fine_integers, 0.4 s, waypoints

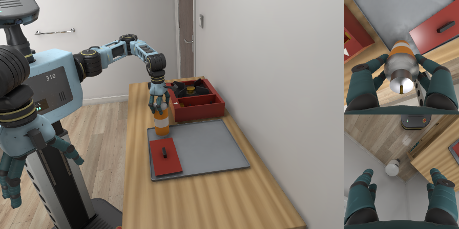R 529 -209 351, 0 0 -100, 0 100 0, 112, tips 19 -66 131, 19 66 131, -19 66 131, -19 -66 131. L 316 390 152, 0 0 -100, 24 -97 0, 49, tips 19 32 131, 19 -33 131, -19 -34 131, -19 33 131. Camera 955 -316 685, -54 67 -52, 80 60 -5
52913,-20883,35065,9,-31394,15,11170,1857,-6584,13116,1857,6569,13122,-1857,6569,13122,-1857,-6569,13122,31605,39038,15152,31147,3874,-21,4867,1903,3215,13051,1857,-3272,13086,-1857,-3398,13101,-1857,3301,13097

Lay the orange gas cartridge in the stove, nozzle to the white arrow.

52884,-20929,35074,8,-31395,-7,11170,1857,-6583,13116,1857,6567,13123,-1857,6567,13123,-1857,-6567,13123,32865,39489,17088,30859,5352,64,3367,1849,396,12131,1857,996,11232,-1857,1193,11128,-1857,-1062,11243
